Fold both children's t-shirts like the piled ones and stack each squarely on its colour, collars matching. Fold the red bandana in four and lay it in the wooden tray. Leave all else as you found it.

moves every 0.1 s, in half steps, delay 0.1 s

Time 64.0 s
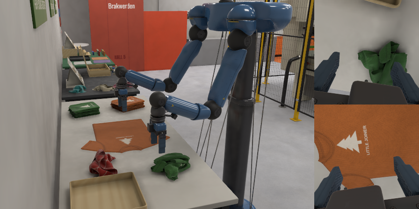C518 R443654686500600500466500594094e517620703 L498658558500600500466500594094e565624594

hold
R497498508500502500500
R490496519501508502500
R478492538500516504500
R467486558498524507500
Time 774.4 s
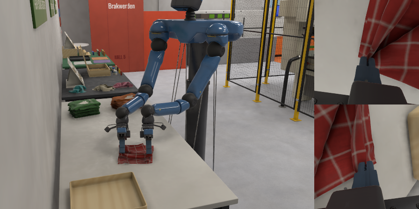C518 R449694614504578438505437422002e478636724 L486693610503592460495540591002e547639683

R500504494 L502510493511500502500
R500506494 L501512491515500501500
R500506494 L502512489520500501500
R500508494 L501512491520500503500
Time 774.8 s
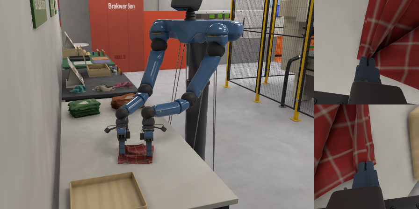C518 R449695613504578438505437422002e477635722 L486695609503595469495531595002e546637680

R499506492 L502512493520500503500
R500508494 L502510495520500501500
R500508496 L500508496520500501500
R500508496 L500508496520500501500
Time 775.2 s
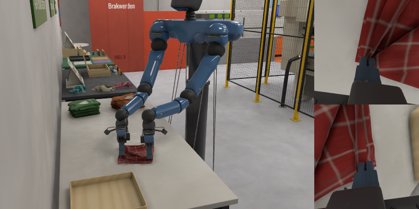C518 R449697611504578438505437422002e476633720 L487698607501599484494516599002e543631673

L499506498513500501500
R501502497500500500516 L500504500509500501500
hold
hold
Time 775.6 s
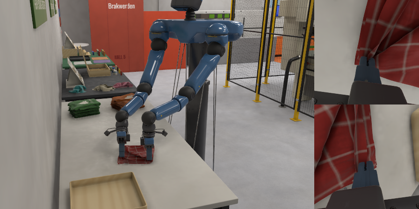C518 R449698611504578438505437422002e476631719 L486699606501600493494507600002e541624667

hold
hold
hold
hold
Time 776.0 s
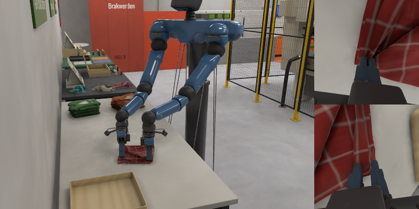C518 R449698611504578438505437422018e476631719 L486699607501600493494507600002e541624667

hold
R500500500
hold
R500500496498500501500
R500500494
R501500491498500501500
R500500489496500500500
R502502489
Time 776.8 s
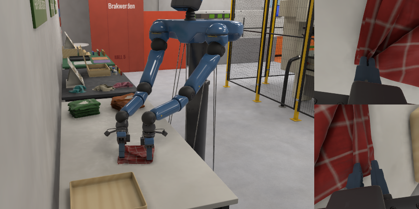C518 R449698609504577437505436423018e476630718 L486699607501600493494507600002e541624667

R499500487496500500500
R501498485
R501500485496500501500
R502500484496500500500
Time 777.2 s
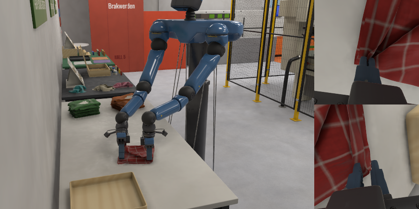C518 R449698607504575434505434425018e475627715 L486699607501600493494507600002e541624667

R502500484496500500500
R502498484496500500500
R501498485496500500500
R501494485
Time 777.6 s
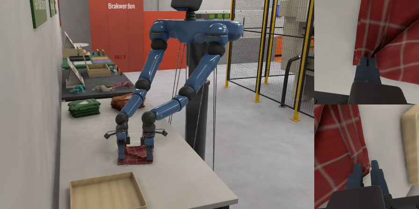C518 R449698603504573432505432427018e474622711 L487699607501600493494507600002e541624667

R501488487
R501482487500500500503
R502478489500502500500
R502476493502504499505
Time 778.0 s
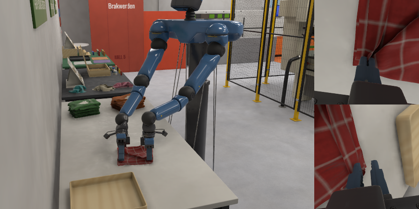C518 R449696600504572431505431428018e472614705 L486699607501600493494507600002e541624667

R501476502508508499500
R498470505511512500500
R499468509513514501500
R501464508513516499504
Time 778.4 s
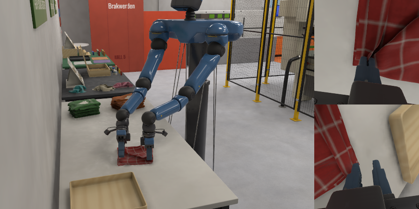C518 R449690600501575434500434425023e476621710 L486699607501600493494507600002e541624667

R502460510513516499500
R501460515513514499500
R501470513511510500500
R501480508506506500500
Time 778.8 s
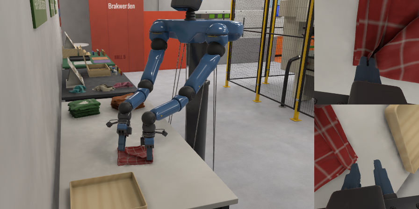C518 R449682602493581442491442419027e479625711 L487699607501600493494507600002e541624667

R501488504
hold
hold
hold
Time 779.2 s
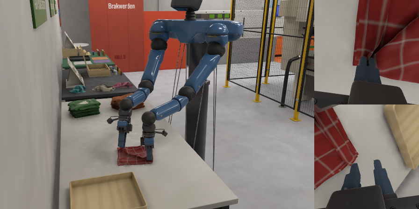C518 R450679603492583445489444418027e479625712 L486699607501600493494507600002e541624667

R501500502
R500500504 L497500503 B501501500
R497500508 L497500508 B502503501
R494500511 L494500511 B503504502
R493500516500502500500 L492500514500502500500 B505505502
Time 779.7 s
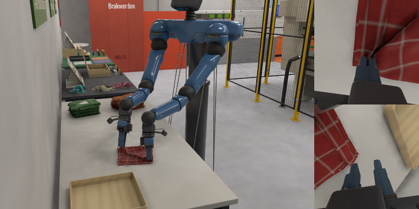C518 R450679604492583445489444418027e479626712 L486699607501600493494507600002e541624666

R491500521 L492500518 B506506502
R487500522 L489500521 B506507503
R487500527 L488500524 B507508503
R486500529500502500500 L487500528501502502500 B508509503
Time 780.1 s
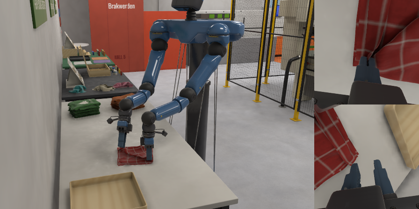C518 R449679603492583445489444418027e480630712 L486699607501600493494507600002e542626666

R486500531 L486500529 B509510504
R485500534500502500500 L484500532500502500500 B509511505
R483500534500502500500 L483500532 B510512504
R482502537 L483500534502502499500 B510512504
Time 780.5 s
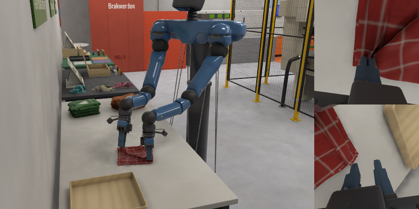C518 R449679604492583444489444418027e482635711 L486699607500600493494507600002e545629664

R480500538500502500500 L482500537 B510512505
R481500540 L480500538500502500500 B510512505
R483498539500502500500 L482500537 B511512504
R481500540 L482500537500502500500 B511512504
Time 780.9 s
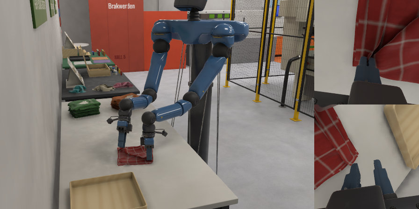C518 R449679604492583444489444418027e484640710 L486699607501600493494507600002e547631661

R482500537500502500500 L481500535 B510512505
R484500536 L483500534500502500500 B510512505
R483498534500502500500 L485498534 B510511504
R485500534 L484498532500502500500 B509511504
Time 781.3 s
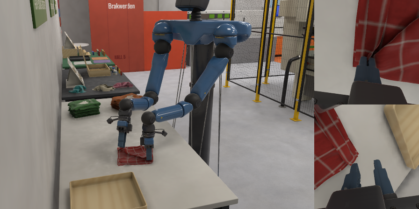C518 R449679604492583444489444418027e487644708 L486699607501600493494507600002e550633659

R484500532500502500500 L486500529 B508510504
R486500529 L487500527500502500500 B508509503
R489500526 L488500524 B507508503
R489500521502502499500 L489500521 B506507503
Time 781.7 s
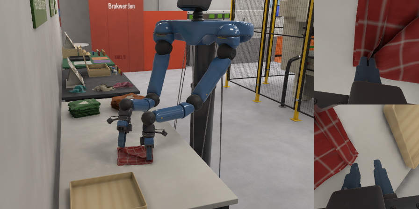C518 R449679604492583444489444418027e489646707 L486699607501600493494507600002e551634656

R492498518 L492500518 B505506502
R493498516 L492498514501502502500 B504505502
R494500511 L495498510 B503503502
R497500508 L498500507 B502502501
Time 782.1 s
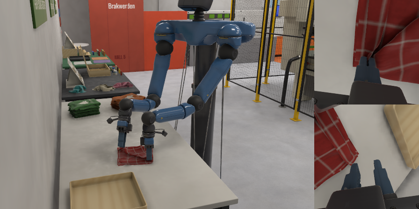C518 R449679604492583445488444418027e490647705 L486699607500600493494507600002e553635655

hold
hold
hold
R499500503502504499500
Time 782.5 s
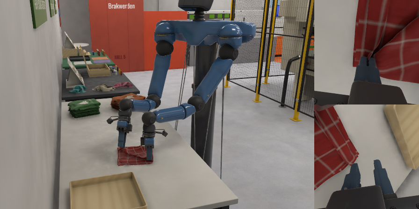C518 R449679604492583445488445418027e491647705 L486699607500600493494507600002e553635654

R500500506503512497500
R499502509506522493500
R497504514510528492500
R498504516513532491500
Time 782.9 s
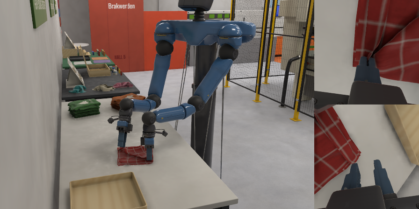C518 R449680605490585448480447418027e491648705 L486699607500600493494507600002e553635654

R498506518513534489497
R498508518513534489500
R498510516513534489500
R498510516513536491500
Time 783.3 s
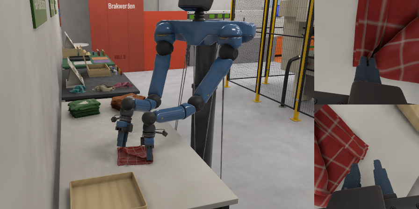C518 R449681609485590460455457421024e491647703 L486699607500600493494507600002e553635654

R498512518513536491500
R498514518511534489500
R498514516511534489500
R499512515513534491500
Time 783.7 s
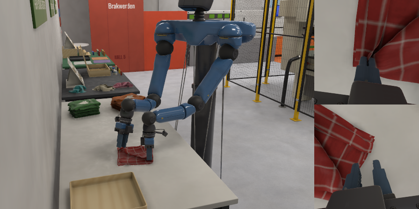C518 R448684612483595472433469433024e491645700 L486699607500600493494507600002e553635654

R499514515513534491497
R499516515513534489500
R499516515513536489500
R499516515513536489500
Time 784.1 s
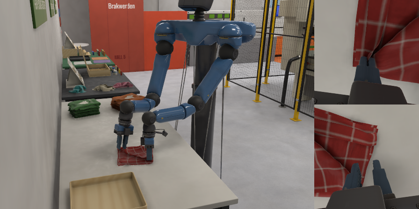C518 R448687616485598486415480451024e489642696 L486699607500600493494507600002e553635654

R499516513511534489500
R501518513507528491500
R500520511503522492500
R500524511503520492500
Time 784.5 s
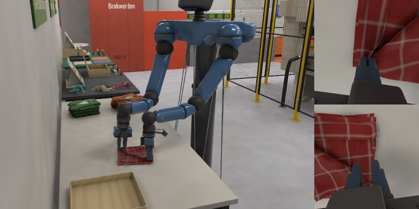C518 R448691618491600497404491473021e487640692 L486699607500600493494507600002e553635654

R499528509501518491500
R499530509501518491500
R499530509502518493500
R500520506500514496500
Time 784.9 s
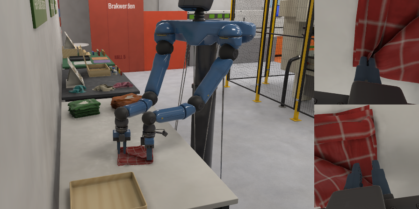C518 R447698621497600499401497487021e485639692 L486699607500600493494507600002e553635654

R501512504500508496500
R501506502
hold
hold
